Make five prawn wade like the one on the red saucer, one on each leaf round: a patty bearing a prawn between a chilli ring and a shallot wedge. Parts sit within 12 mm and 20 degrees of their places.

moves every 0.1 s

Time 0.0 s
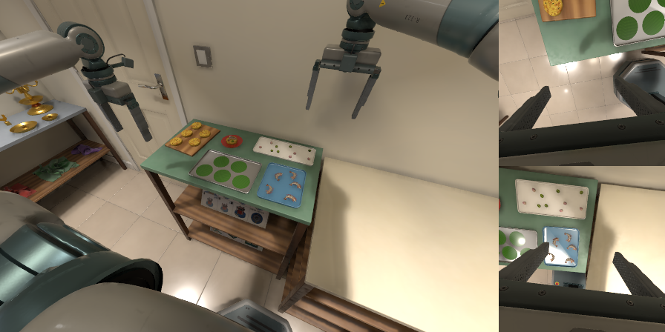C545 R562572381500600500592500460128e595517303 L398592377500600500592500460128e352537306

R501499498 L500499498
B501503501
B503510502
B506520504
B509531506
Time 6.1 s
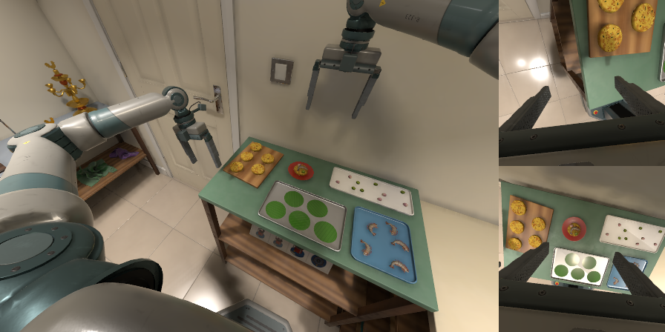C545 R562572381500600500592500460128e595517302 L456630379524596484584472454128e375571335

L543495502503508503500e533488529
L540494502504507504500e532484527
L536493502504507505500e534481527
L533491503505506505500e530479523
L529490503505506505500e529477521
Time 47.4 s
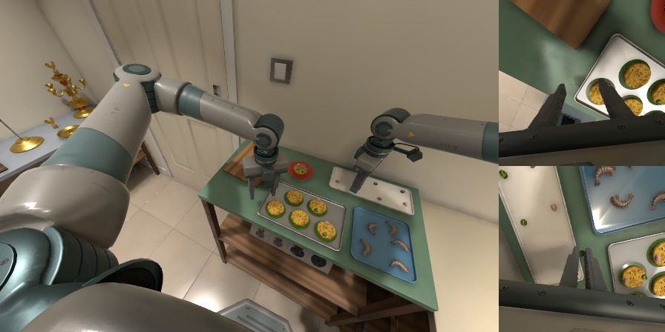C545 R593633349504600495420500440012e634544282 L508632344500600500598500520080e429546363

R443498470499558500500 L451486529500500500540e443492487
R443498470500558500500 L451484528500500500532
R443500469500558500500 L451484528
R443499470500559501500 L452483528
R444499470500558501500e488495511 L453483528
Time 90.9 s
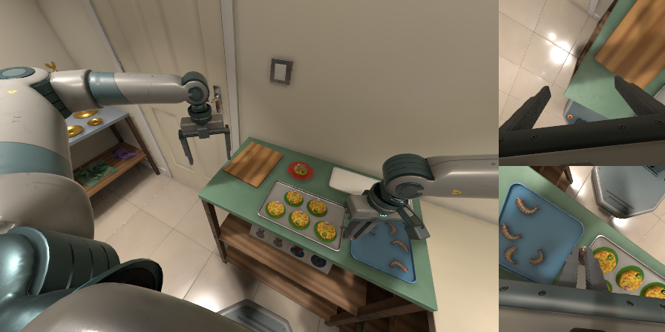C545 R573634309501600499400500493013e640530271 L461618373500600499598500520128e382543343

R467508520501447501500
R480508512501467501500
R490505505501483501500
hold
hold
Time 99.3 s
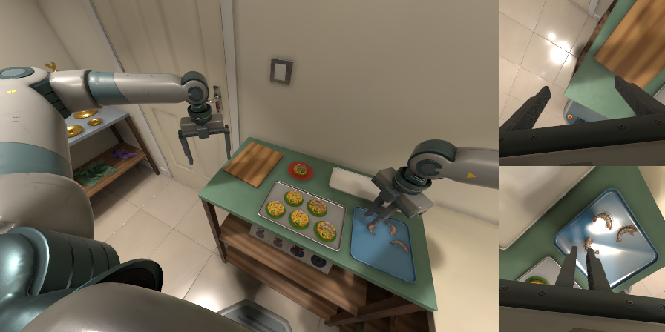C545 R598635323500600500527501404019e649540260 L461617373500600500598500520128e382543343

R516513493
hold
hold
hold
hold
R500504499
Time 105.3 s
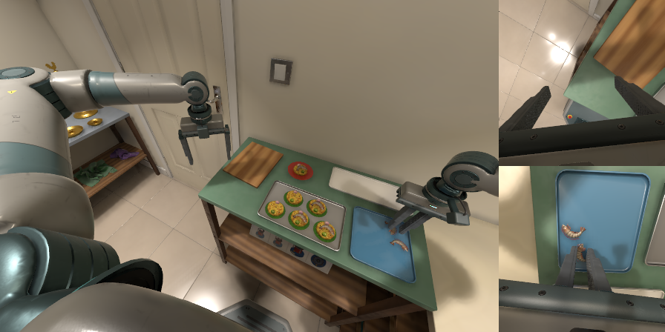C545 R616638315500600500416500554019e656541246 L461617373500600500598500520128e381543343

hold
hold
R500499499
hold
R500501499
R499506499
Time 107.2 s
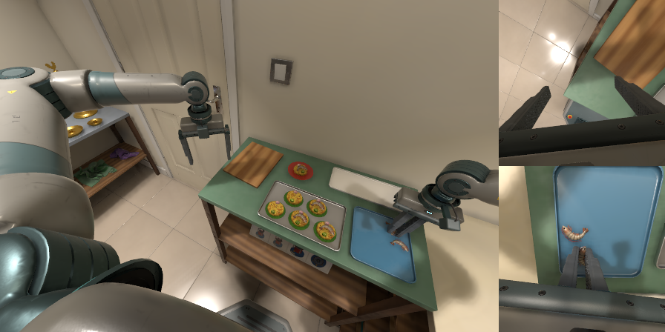C545 R617644315500600500417500555013e656544247 L461618373500600499598500520128e382543343

R500483499
R492474502500496500500
R478469508500490500500
R458473517500481500500e485483532
R437482527500472500500e475487552
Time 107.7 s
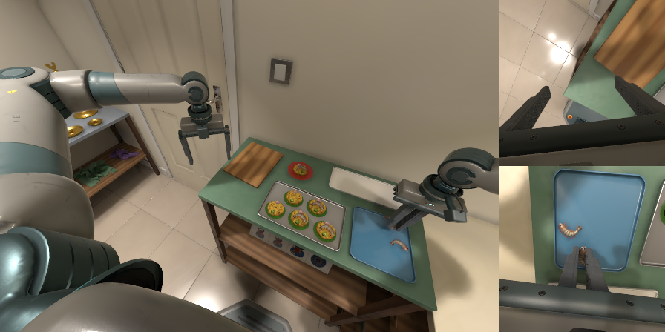C545 R612635318500600500412500548013e654540250 L461617373500600500598500520128e382543343

R421492534500465500500e464492569
R411497537500461500500e455496576
R408499538500459501500e448499577
R408500537500458501500
R408499538500458501500
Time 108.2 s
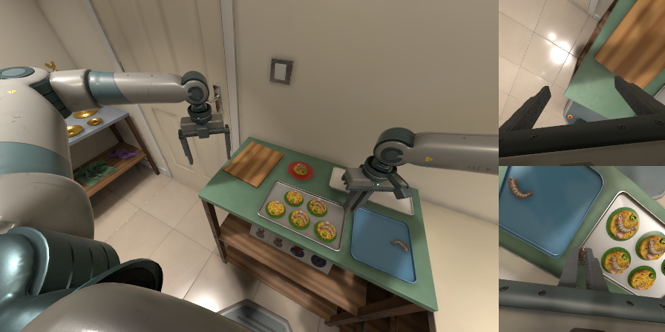C545 R578633332500600500400500497013e637537277 L461617372500600499598500520128e382542342

R408499538500459501500
R416502535501462501500
R429507528501468501500
R450509519501478501500e458512531
R472506510501487501500
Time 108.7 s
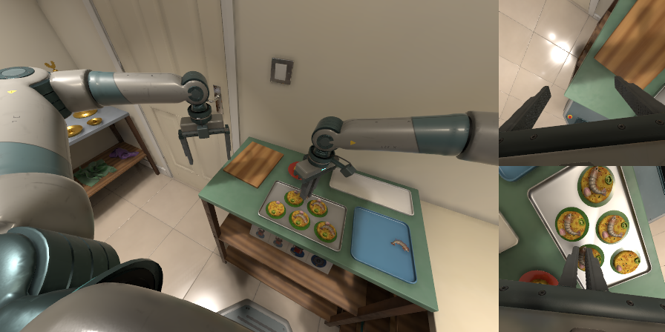C545 R547635345500600499413500450013e614541299 L462618372500600499598500520128e382542342

R489502504
hold
hold
hold
R500508499
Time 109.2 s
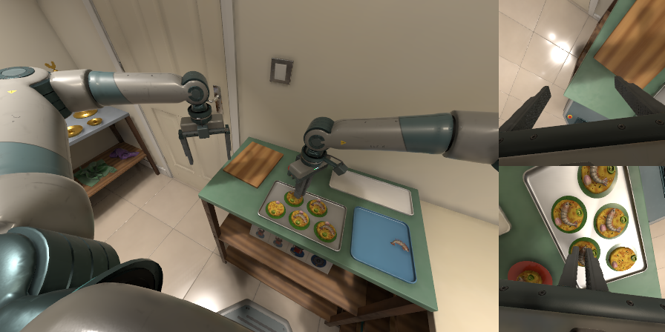C545 R544636346500600500416500446013e611542301 L462617372500600499598500520128e382542342

R500514499
R500515499
R501509499500501500503
R501503499
hold
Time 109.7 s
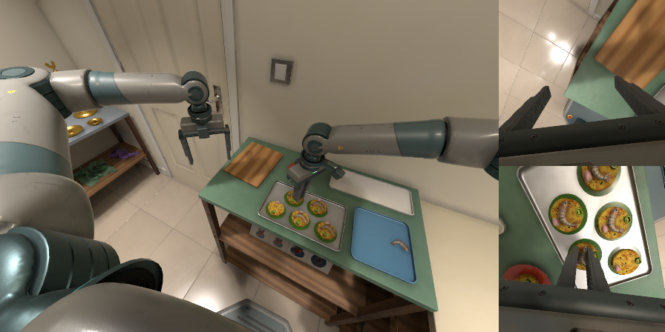C545 R544640346500600500416499446016e611545301 L461618372500600499598500520128e382542342

hold
R500497499
R500488499
R502479498
R512477492
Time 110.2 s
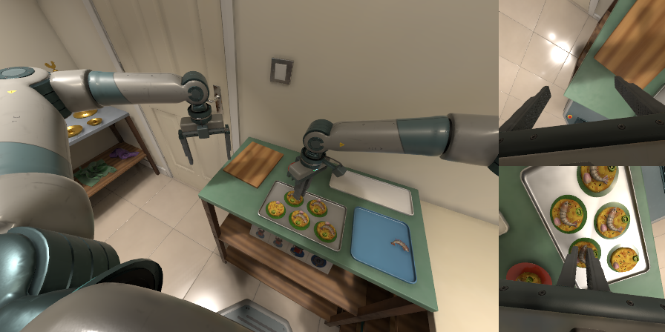C545 R544637346500600500415500447016e611543301 L462618372500600499598500520128e382542342

R526482484501499500500
R546490473
R562495464500498500503e551492459
R572498458
R575499455
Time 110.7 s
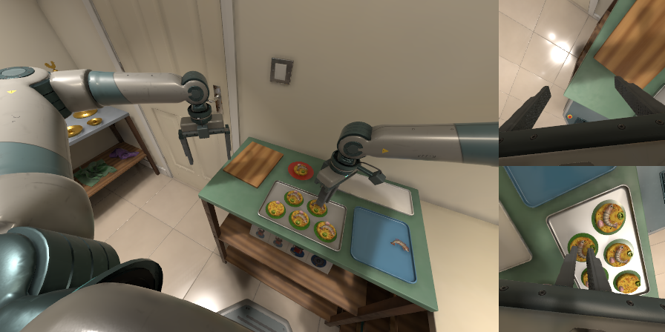C545 R565633335500600500416500445019e627539288 L462617372500600499598500520128e382542342

R576499454499499500500
R576499454e553499433
R577499454500498499500e548500430
R577499454e544500426
R577499454500498500500e538503425
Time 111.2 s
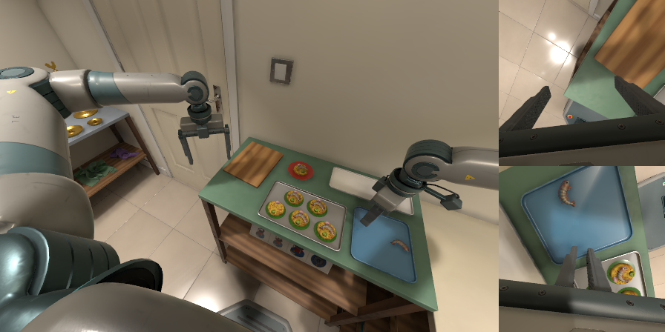C545 R595633318500600501417500444019e649538261 L461617372500600499598500520128e382542342

R575501455
R564511460499499500500
R551519468
R532518480499499499500
hold
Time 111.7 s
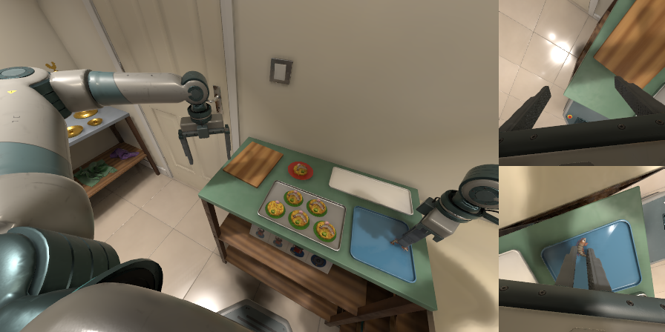C545 R616638306499600500418500442019e659542237 L461617373500600500598500520128e382543343

hold
hold
hold
hold
R500504499
R500509499
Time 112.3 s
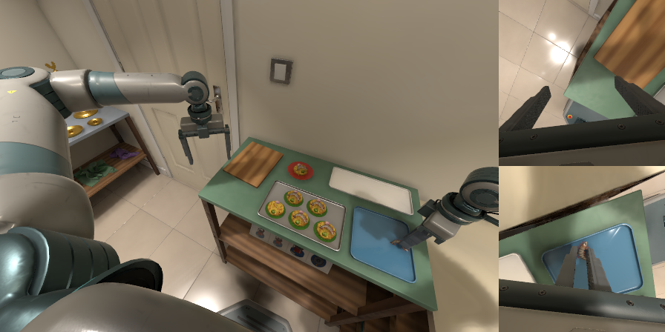C545 R618639305500600500418500442019e659543236 L461617373500600499598500520128e382542343

R499513499
R499514499
R499510499
R500505499500500500494
R500501499
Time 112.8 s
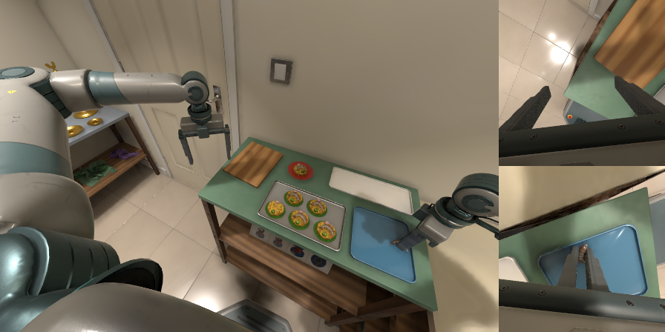C545 R618644305500600500418500442015e659546237 L461617373500600499598500520128e382542343

hold
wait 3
R500497499
R500489499e499491501
R497479500e499487500
R485471504
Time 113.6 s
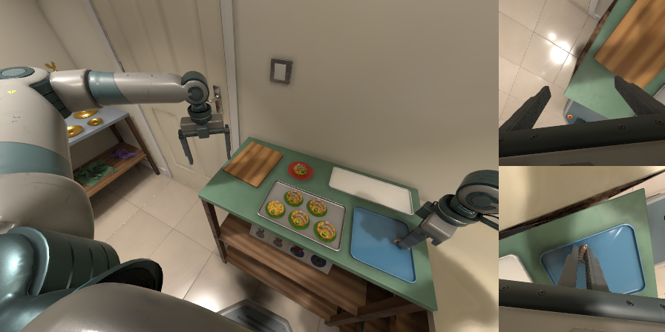C545 R618641305500600500418500442014e659544236 L461617373500600499598500520128e382542343

R468470509
R444478518
R424487525e474488567
R411495529e464491581
R405498531e454493587
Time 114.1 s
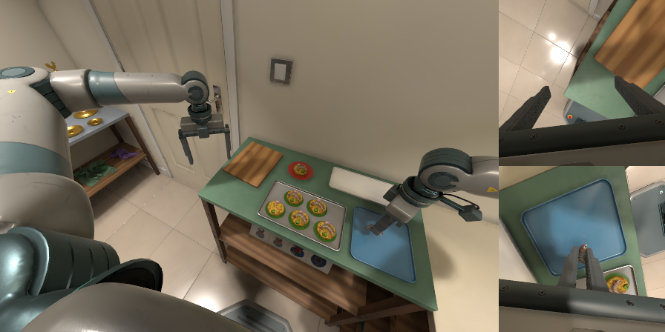C545 R593633313500600500418500442014e652538254 L461617373500600499598500520128e382542343

R403499530
R402499530
R402499530501501501500
R403499530e428502573
R403500530
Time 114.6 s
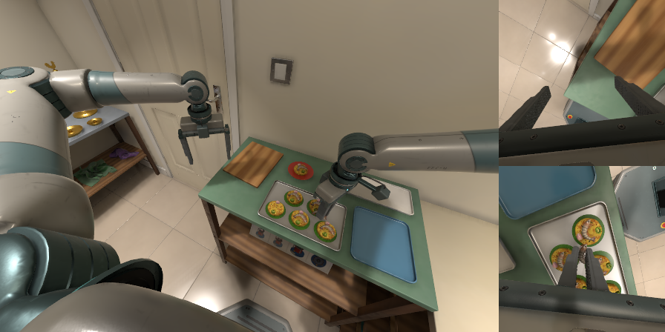C545 R558633324501600499418500443014e628538287 L461617372500600499598500520128e382542343

R406500530
R418505525
R435508520
R460508512
hold
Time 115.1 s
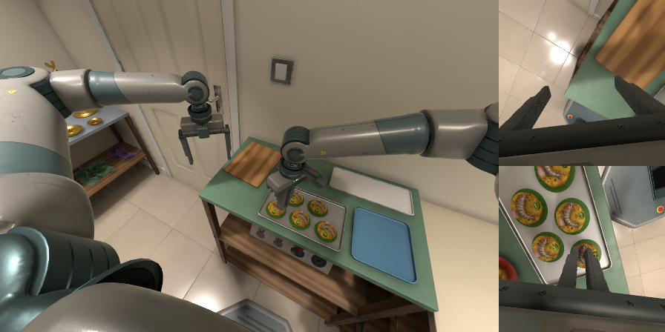C545 R526636334501600500418500443014e603541305 L462617372500600499598500520128e383542342

hold
R499500499
hold
hold
R500507499
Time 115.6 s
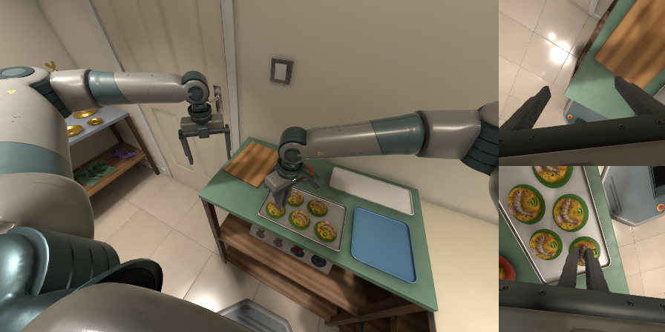C545 R525636335500600500418500443014e601542306 L462617372500600499598500520128e382542342

R501514499
R501514498
R501509498500500500503
hold
hold
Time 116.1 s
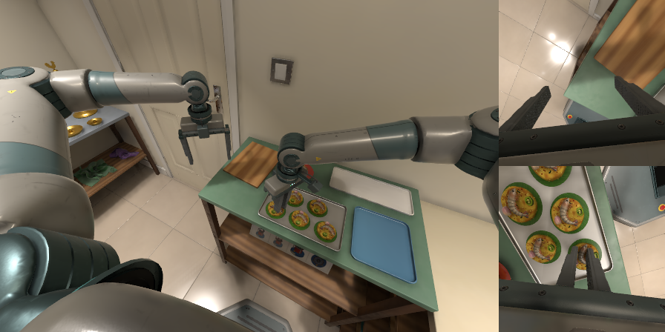C545 R525640335500600500418500443017e601545306 L462617372500600499598500520128e382542342

R500499499
R500497499
R501488499
R502478499
R506467501e505478495
R512459503e509474492
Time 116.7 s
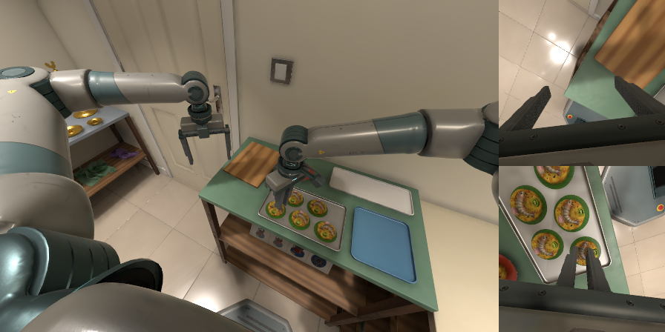C545 R526634335500600500418500443017e602541306 L462617372500600499598500520128e382542342

R520444507e514466487
R527433510500500500540e519461482
R527433510500500500540
R523444507500500500540
R514464504500500500540
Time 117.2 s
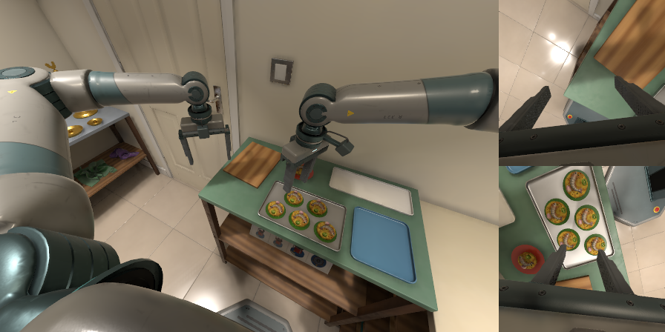C545 R534612339500600500418500443061e608527299 L462618372500600499598500520128e382542343

R508481501500500500540
R503492500500500500537
hold
hold
hold
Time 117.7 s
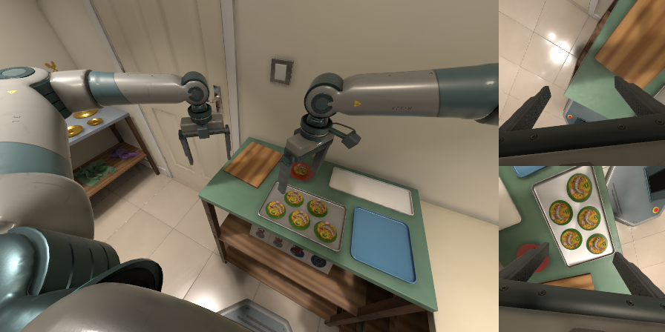C545 R536607339500600500418500443128e609525298 L462618372500600499598500520128e382543342

hold
hold
hold
hold
hold
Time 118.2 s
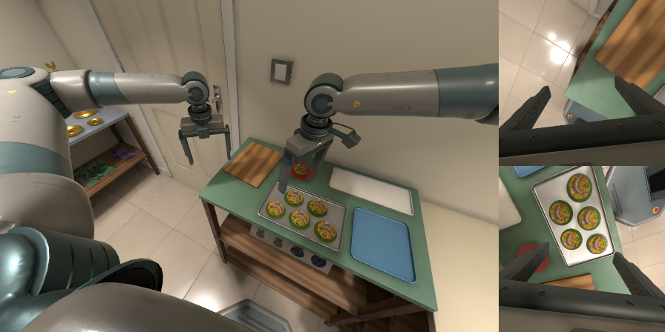C545 R536608339500600500418500443128e609525298 L462618372500600499598500520128e382542342

done
